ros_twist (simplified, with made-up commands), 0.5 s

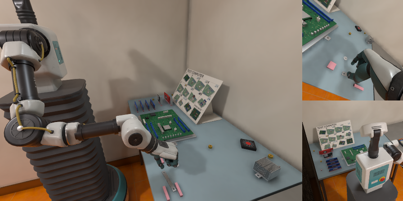R 458 -491 50, 6 0 -100, 100 -7 6, 15, tips 15 26 124, 15 68 125, 6 44 74, -10 40 66, -22 39 59. Base. Camera 299 -863 510, 25 88 -41, 95 -30 -6

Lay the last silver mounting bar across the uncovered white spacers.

twist: {linear: {x: 0.000, y: 0.000, z: 0.000}, angular: {x: 0.00, y: 0.00, z: 0.00}}
gripper: {position: 0.072}
thumb: {thumb_x: 0.000, thumb_y: -0.076, thumb_z: -0.002}
index: {index_x: 0.000, index_y: 0.072, index_z: -0.003}
middle: {middle_x: 0.000, middle_y: 0.000, middle_z: 0.000}
ring: {ring_x: 0.000, ring_y: 0.000, ring_z: 0.000}
little: {little_x: 0.000, little_y: 0.000, little_z: 0.000}
cmd_vel: {linear: {x: 0.000, y: 0.000}, angular: {z: 0.000}}
